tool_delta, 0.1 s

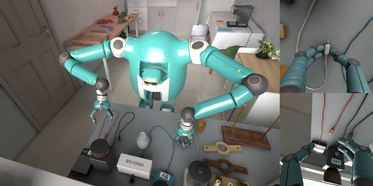R -264 716 587, -14 91 -40, 98 18 6, 62, tips 0 -40 145, 12 39 147, -12 39 147. L 211 811 494, 2 100 -5, -99 1 -14, 15, tips 0 16 146, 12 -13 147, -12 -19 147. Base. Camera 828, -3 65 76, 100 5 0

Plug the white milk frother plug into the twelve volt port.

R499500500500500500501t500500500i500500500m500500500 L499500506500500500485t500495500i500506500m500505500 B500500500
